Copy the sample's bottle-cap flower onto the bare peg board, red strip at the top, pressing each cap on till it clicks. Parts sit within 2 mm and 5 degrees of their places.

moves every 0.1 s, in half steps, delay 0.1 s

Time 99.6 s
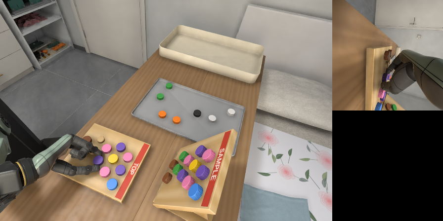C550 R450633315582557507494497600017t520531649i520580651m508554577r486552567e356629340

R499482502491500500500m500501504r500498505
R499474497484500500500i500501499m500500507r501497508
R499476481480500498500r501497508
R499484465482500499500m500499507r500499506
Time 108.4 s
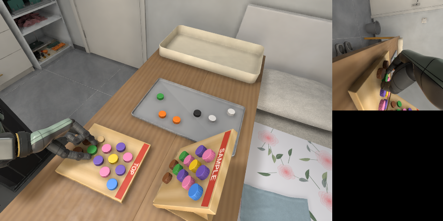C550 R443632324575566489517497598017t520531649i521580650m508554576r486551567e342629353

R499486502493500501500
R498476499485500503500i500501500m500500502r500499502
R495476484479500504500t500501500i499499500m500499507r500498506
R493482468480500503500m500498509r500497508
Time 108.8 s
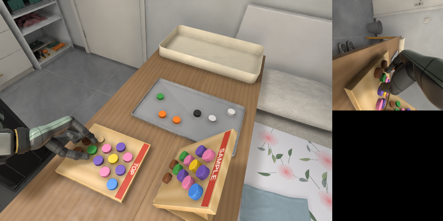C550 R443629324574566485517503598023t520527649i521585650m508554576r486551568e343629352

R493492468487500502500m499499509r500498508
R494504478m500500503r500499506
R499518490m500500503
R501528498m500500503
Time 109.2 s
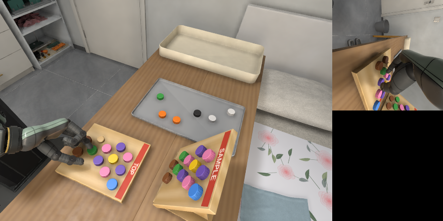C550 R441627318573565479517513598021t520528649i520584650m508552586r487548577e346629350

R500524500
hold
Rr500500501
hold
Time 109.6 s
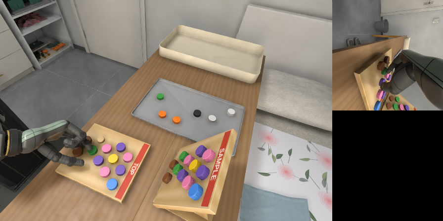C550 R441629318574564479517511598020t520528649i520584650m508552589r487548579e344629351

R501518498t500499500i500501500
R503502499i500502500
R504484505i500502500
R523472529499506502500t500499500
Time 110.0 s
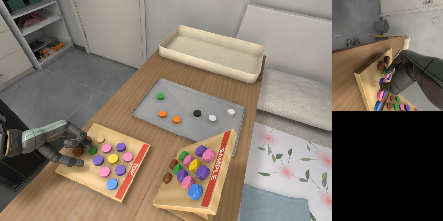C550 R441628318573565479518511598022t520527649i520585650m508552589r487548580e345629351

R539470554501512498500
R546478565503512499500
R546486565504512497500
R546492565504514497500
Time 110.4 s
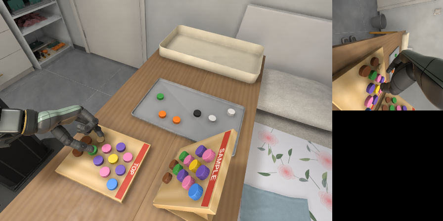C550 R448623327571565474524511596023t519527649i520586650m508552589r487548580e345629349

R546494565505514496500
R546496565505512496500
R546498565505512496500
R550498567505512496500
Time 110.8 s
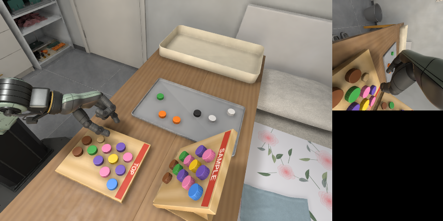C550 R460622343568565467537508593023t519527649i520586650m508552589r487548580e345629346

R550500570505512496500
R553502573505514496500
R555504577505516496500
R560504582506516497500
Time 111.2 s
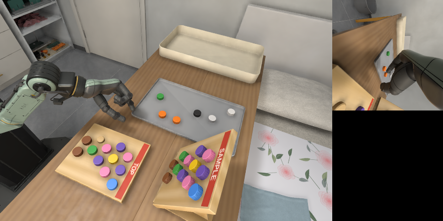C550 R472622358565565461547505588023t519527649i520586650m508552589r487548580e352629345

R563506588506516497500
R566510590506518497500
R566514590505518496500
R563520588505516496500
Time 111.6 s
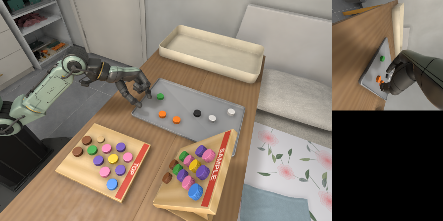C550 R484624374561565455558502581023t519527649i520586650m508552589r487548580e365628350

R559526583506516497500
R549528569506514497500
R534528546504508497500
R519524524
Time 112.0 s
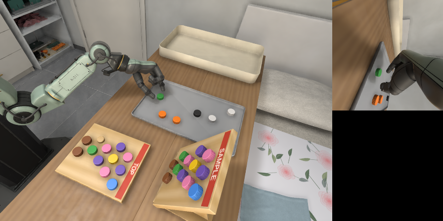C550 R497630392556565449569498572023t519527649i520586650m508552589r487548580e378625359

R507516508501500498500
R502510501
hold
hold
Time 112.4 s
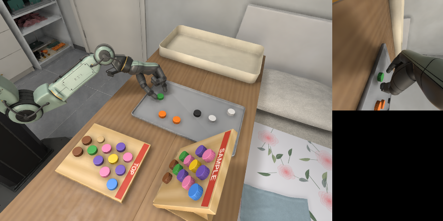C550 R499633394556565449570497572023t519527649i520586650m508552589r487548580e379624361

hold
R500514500t500503500i500498500
R500526500t500506500i500495500
R500520500t500506500i500495500
